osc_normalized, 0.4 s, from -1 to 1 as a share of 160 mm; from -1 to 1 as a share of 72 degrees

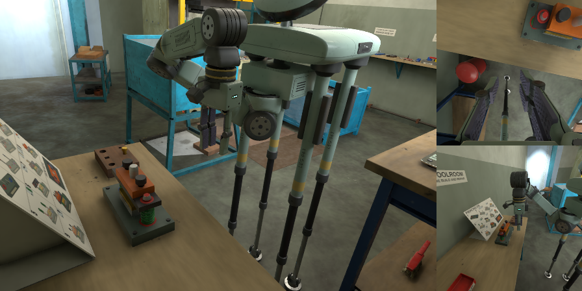R 565 122 236, -1 0 -100, 3 -100 0, 37. Base. Camera 1000 522 523, -67 -60 -44, -69 72 7

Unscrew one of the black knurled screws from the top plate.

[0.266, -0.294, -0.101, 0.003, -0.003, -0.538, 0.39, 0.000, 0.000, 0.000]
